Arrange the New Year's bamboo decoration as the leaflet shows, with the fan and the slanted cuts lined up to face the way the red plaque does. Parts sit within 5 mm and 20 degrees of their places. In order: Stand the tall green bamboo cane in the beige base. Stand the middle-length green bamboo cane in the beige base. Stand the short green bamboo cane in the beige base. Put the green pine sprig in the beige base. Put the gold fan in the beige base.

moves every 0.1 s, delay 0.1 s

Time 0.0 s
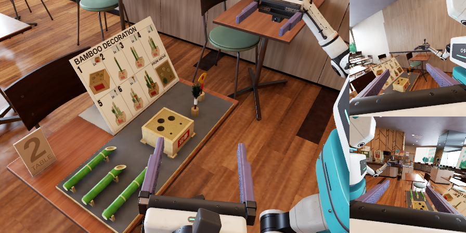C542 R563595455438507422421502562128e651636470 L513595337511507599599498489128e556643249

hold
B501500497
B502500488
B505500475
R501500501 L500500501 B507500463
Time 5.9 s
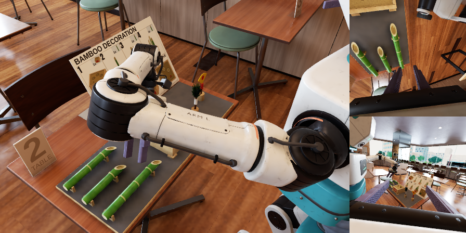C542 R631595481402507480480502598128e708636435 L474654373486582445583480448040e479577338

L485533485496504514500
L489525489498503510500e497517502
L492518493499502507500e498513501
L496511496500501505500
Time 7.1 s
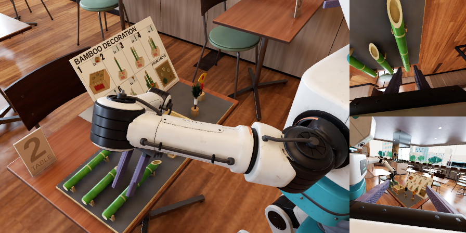C542 R631595480402507480480502598128e708636435 L465675364464572441583496444040e477587341

L498519500500501500500
L500514500
L500507500
L500502500
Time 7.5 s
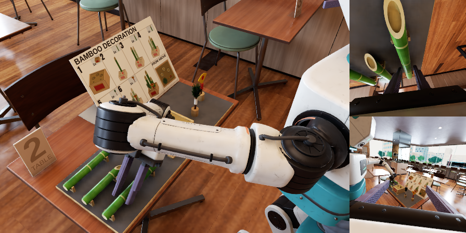C542 R631595481402507480480502598128e708636435 L464684364463572441582496444040e477592344

hold
L500500500500500500460
hold
hold
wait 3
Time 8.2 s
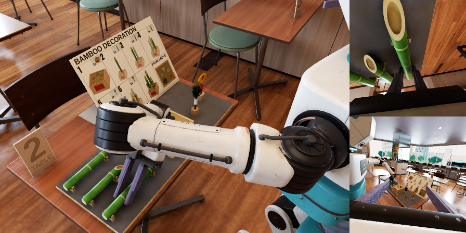C542 R631595480402507480480502598128e708636435 L465684364463572441582496444024e477592344

hold
hold
L500489501
L499477501501499500500
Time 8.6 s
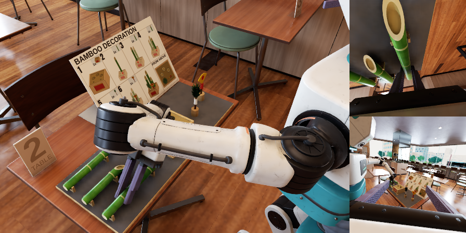C542 R631595480402507480480502598128e708636435 L465684364463572441582496444023e477592344

L500469504506496501500
L500466508510492502500
L500468512513490503500
L500473515514489503500e501486485
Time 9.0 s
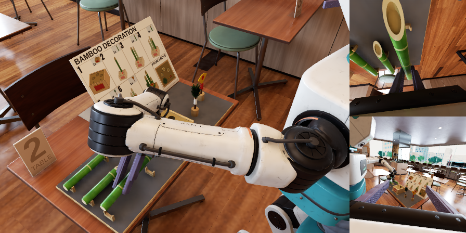C542 R631595480402507480480502598128e708636435 L464672366465576445586502448023e477586337

L500478517514488503500e501489488
L500481519514488503500e501492490
L501484519515489504500e501494489
L502486520515489504500e501494491
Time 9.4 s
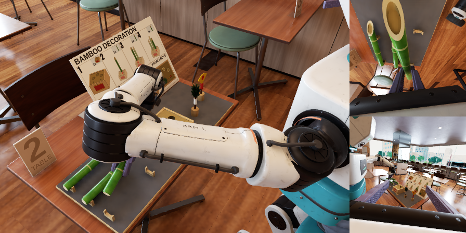C542 R631595481402507480480502598128e708636435 L464662373470585457593516466023e478581331

L502487520515489503500
L501489520515489503500
L502490520515489503500
L503491519515489503500
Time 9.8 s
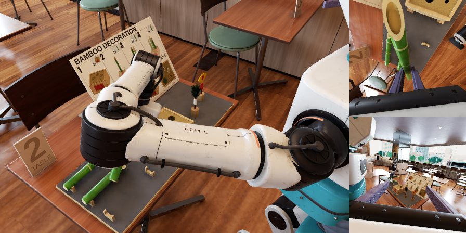C542 R631595481402507480480502598128e708635435 L465656382471592472596527487023e478579327

L504492519515489503500
L504493520515489504500
L504494520515489504500
L505494519515489503500
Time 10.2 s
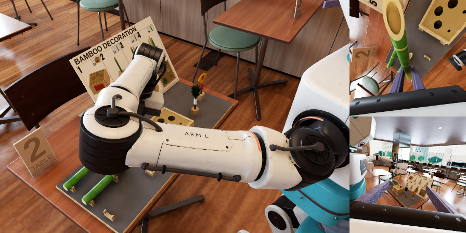C542 R631595480402507480480502598128e708635435 L466652390469594488594532510023e478579324

L505495519515489503500
L506496519515489503500
L507496519515489503500
L507496519516489503500
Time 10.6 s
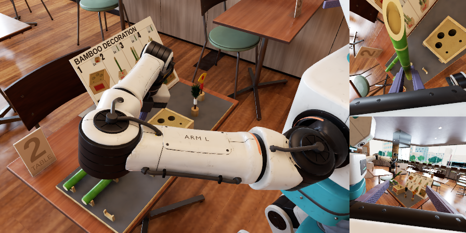C542 R631595481402507480480502598128e708635435 L468650399465593504589532533023e478579323

L507497519516489503500e501498501
L508498518515489503500e500499503
L509498518515489503500e500501507
L509499518515489503500
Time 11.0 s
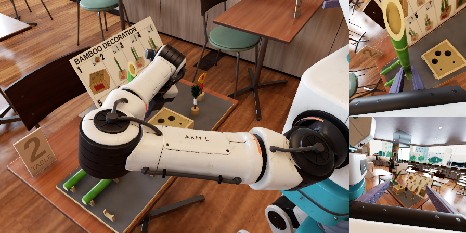C542 R631595481402507480480502598128e708636435 L471649407458589518580526555023e478579323

L510499518515489503500
L511499519515489504500
L512500519515489504500
L512501518515489503500
